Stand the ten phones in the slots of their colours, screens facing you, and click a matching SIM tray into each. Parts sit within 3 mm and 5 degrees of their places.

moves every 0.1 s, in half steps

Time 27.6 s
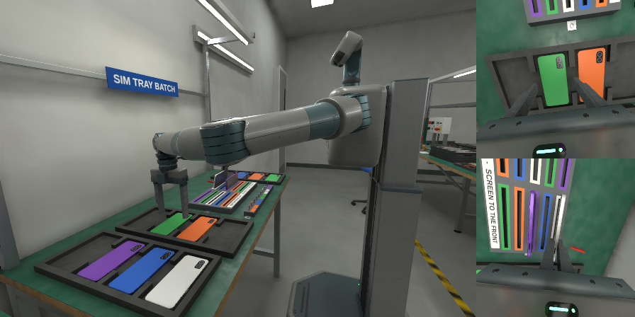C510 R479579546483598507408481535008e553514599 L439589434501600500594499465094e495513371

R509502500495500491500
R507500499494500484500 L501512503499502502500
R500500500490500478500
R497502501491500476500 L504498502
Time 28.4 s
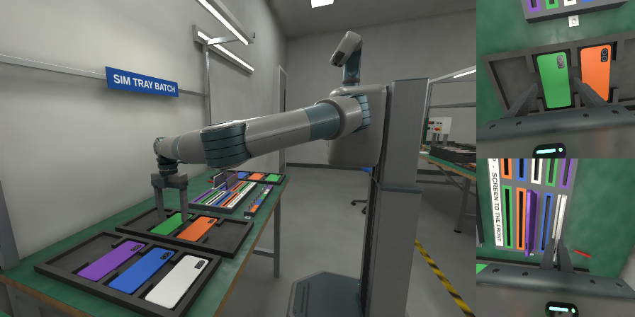C510 R477583546499600501407499536008e549515594 L438592434500600500593500464094e495515371

R499512502
hold
hold
R504498502497500501511 L502514501
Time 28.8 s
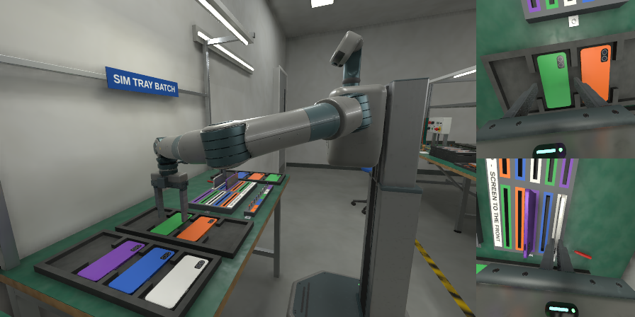C510 R477584546500600501407500536009e548516593 L438592434500600500593500464094e495515371

L504530502
L504534502
R502498501500500500500 L504526502
L503512499
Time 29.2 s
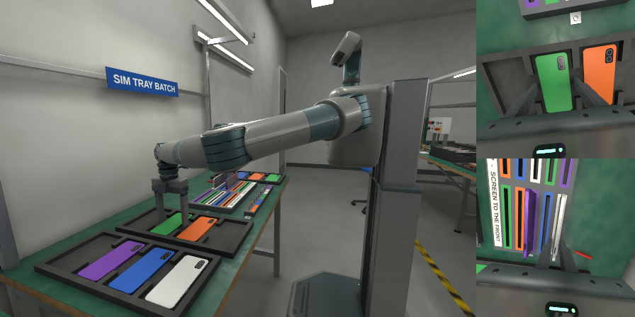C510 R477584547500600500407500536019e549516594 L438597434500600500593500464094e495517371

L503502499500500500460
R502498501 L502498501500500500460
L502498501500500500460
L502498501499500502490
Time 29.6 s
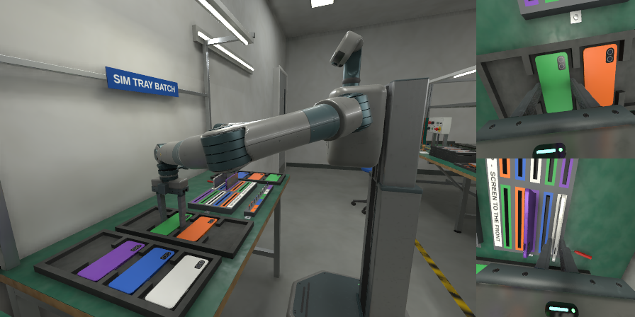C510 R477584547500600500407500536019e548516594 L438597434500600500593500464074e495518371

R502494501 L502494501499500502490
R503472499 L502472501500500500490
R502448490500496504511 L506448507501498498500
R498430451502488521500 L521420531499490487500
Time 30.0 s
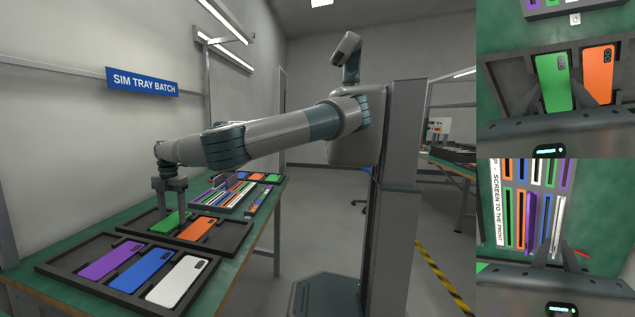C510 R476580546499600500406499535030e548514594 L438593434501600500593499464074e495517371

R496428406503476538500 L541406560498480471500e465466563
R493432368505466553500 L561408595494470454500e451468605
R491436347506462562500 L574416620494464440500
R490436338505460563500 L583422635492460433500
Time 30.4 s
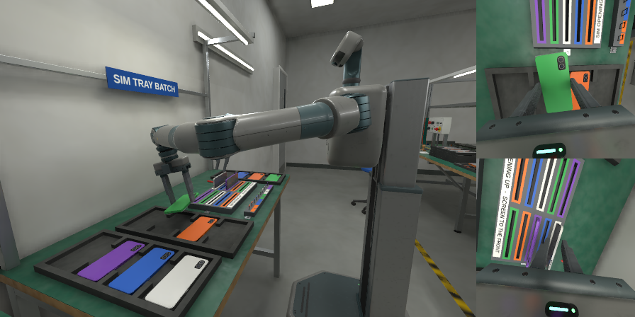C510 R475569526471596501406471518030e547510593 L447580448526597500595475480074e489512383

R492434335504458565500 L584426642491458431500
R495432334505458563500 L584426642493458431500e467490654
R497434339506460562500 L582428637494460434500e476484643
R498442361503466552500 L569436616494466445500e485478618
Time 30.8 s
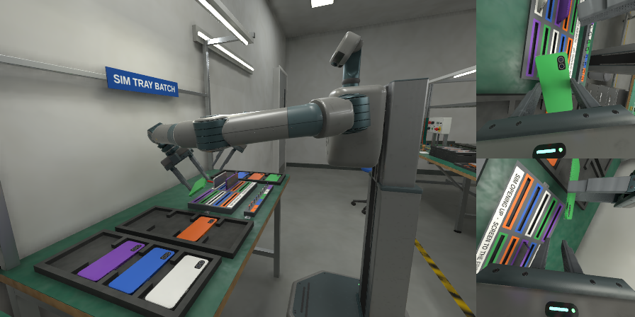C510 R473559500441580495420440496030e541509585 L460569470559580506581441502074e484511406

R500452391501474542500 L552448591494472458500
R501470433501484527500 L532466556496482474500
L518480530499490487500
hold
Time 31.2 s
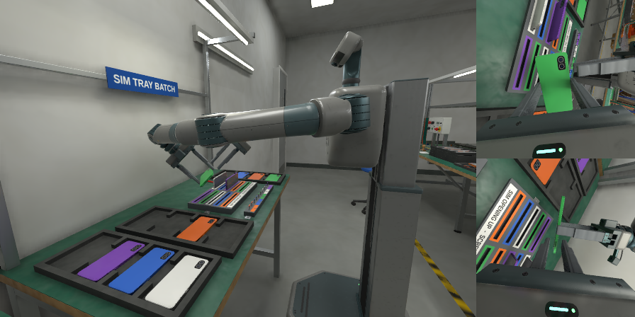C510 R473554489430571490430430489030e538509578 L465564479569571511571430511074e483509416

R503496499499498502500
hold
R504498502
R494508499
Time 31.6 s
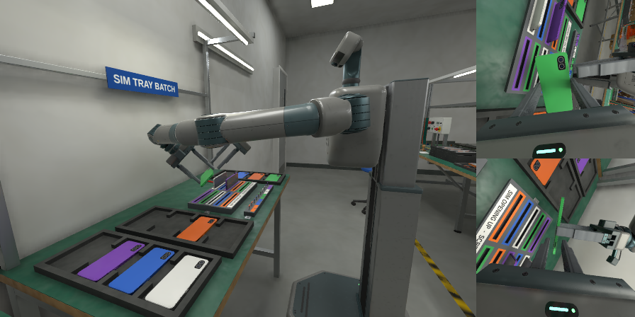C510 R473554489430570489430429489030e538510579 L465564480570571511570429511074e483509416

R476526496
R465536495
R467534496
R479520497
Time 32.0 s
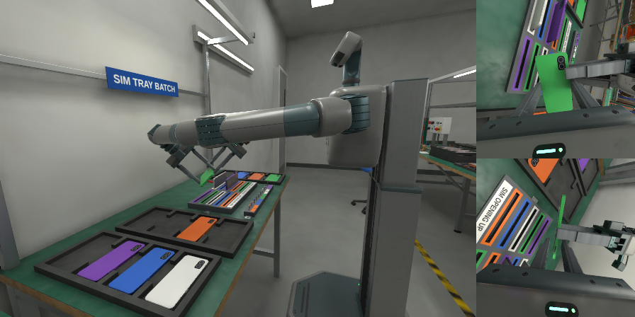C510 R467559488430571489430429489030e538512577 L465564480570571511570429511074e483509416

R492508499
R498502499500500500470
R502498501
hold
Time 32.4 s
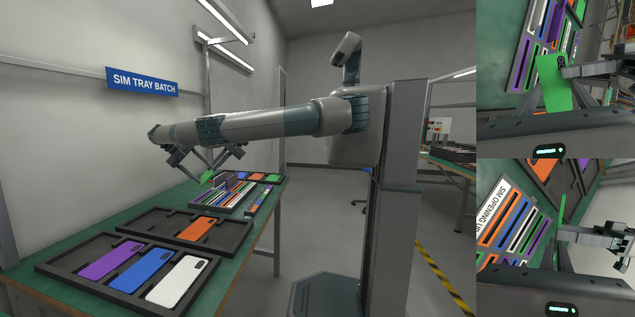C510 R466560488430571489430429489008e537513576 L465564480570571511570429511074e483509416

hold
L504498502500500500525
hold
hold
hold
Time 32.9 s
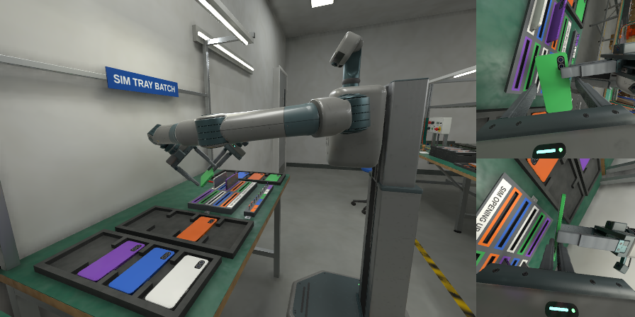C510 R466560488430571489430430488008e537513576 L465564480570571511570429511099e483509416

R503500503498504495500 L495490498
R505506509498514486500 L482474492499500502500
R508514517497526472500 L473464466499504506500
R511522525496540459500 L478466425501508513500e502454451
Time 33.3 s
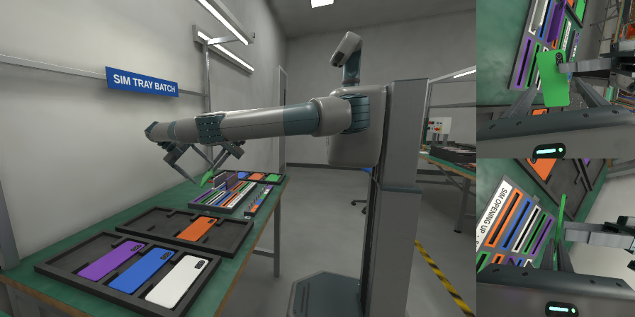C510 R467562489437577494423436495008e536513575 L462561477569572511571430510099e483508417

R516526529495548447500 L491478382503514523500e506452391
R518528530493554442500 L500494356503520532500e516454354
R521532531493552442500 L508520348504526541495e531472336
R520538535493550447500 L512546354504532550500e541484337
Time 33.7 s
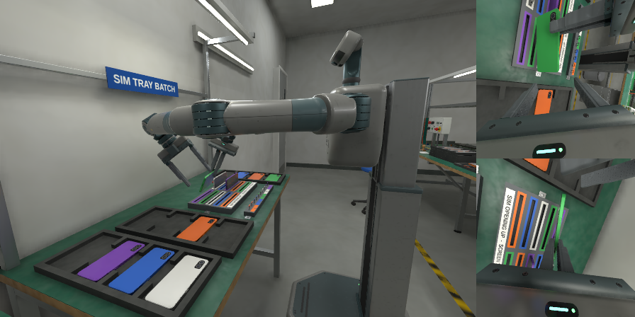C510 R469568494464593505409463521008e533512567 L461561455556583505583444501094e485500396

R516546533495540456500 L513570366505536557500
R508554526496524470500 L514586379506540562500
R502556514497512481500 L514594388507542564500
R501548507 L516596395507542564500
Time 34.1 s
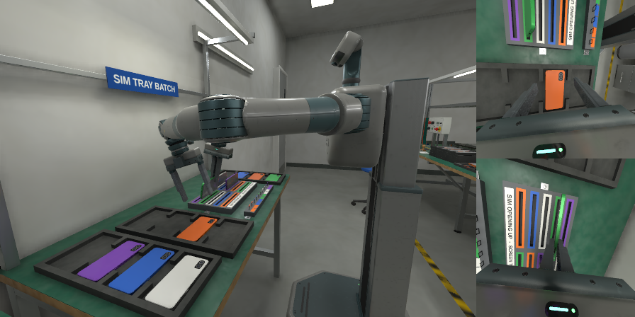C510 R470576498482598507408480535008e532515562 L462575435525597499595475480094e494501370

R503534503 L514588410505536557500
R504518500498500499500 L512576433505528544500
R506506501497500497500 L510562458503518528500
R507502499495500491500 L506554481502510516500e519516478
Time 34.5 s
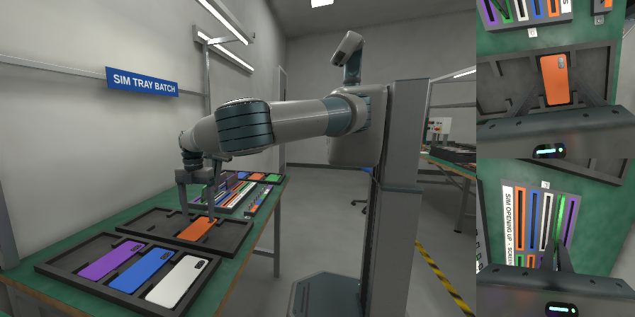C510 R470579498483598507408482535008e532518562 L464587425502600500594499465094e505505353

R504500500492500483500 L503542493
R500498500490498478500 L501526498
R497500501491500476500
R495508502491500481500 L504500500
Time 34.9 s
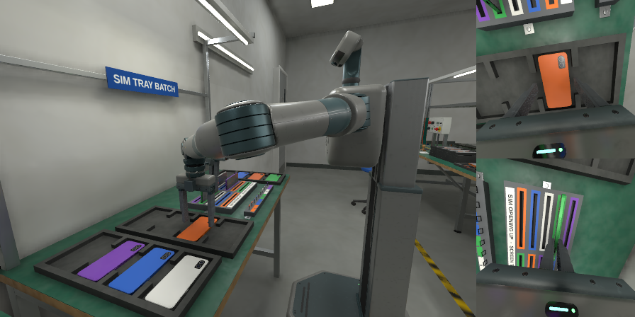C510 R469580498494600503407493536008e532517560 L464592424500600500593500464094e506506352

R495516502493500486500
R497522503495500491500
R499520502496500494500
R501512503
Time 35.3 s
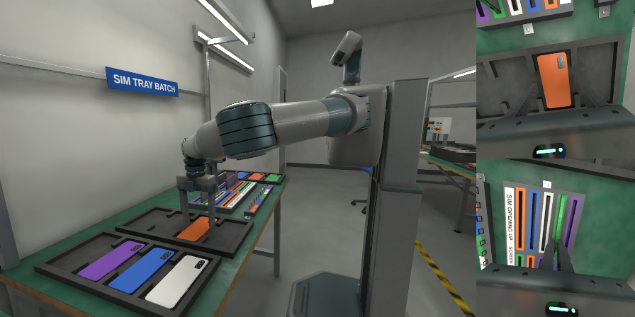C510 R468584498500600500407500536008e531519557 L464592424500600500593500464094e506506352

hold
R502500501500500500500
hold
hold
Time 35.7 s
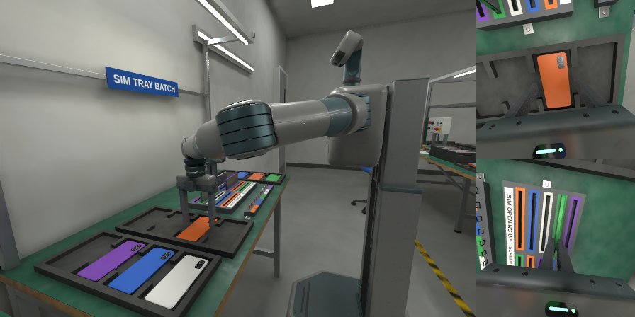C510 R468584498500600500407500536008e531519556 L464592424500600500593500464094e506506352

R503500503500500500511 L502516501
L502530501
L503534499
L502524501
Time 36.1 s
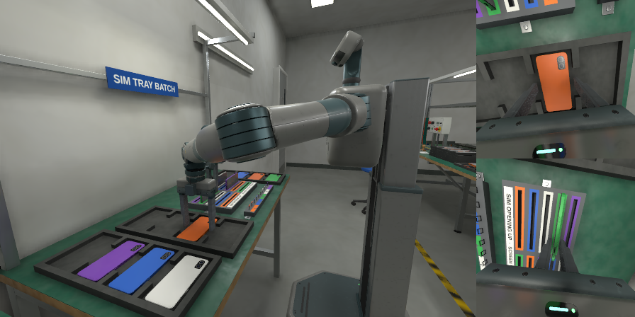C510 R468584499500600500407500536019e531519556 L464596424500600500593500464094e506508352

L502510501500500500500
L504502502500500500460
L504500502500500500460
L504498502500500500460
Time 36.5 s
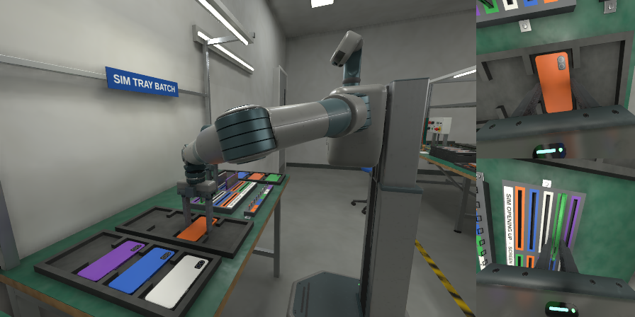C510 R468584499500600500407500536019e531519556 L464597424500600500593500464074e506508353

L504498502500500500490
R503494499 L504496502500500500490
R503472499 L504478502500500500490
R506448496500496504511 L505454504499500497500
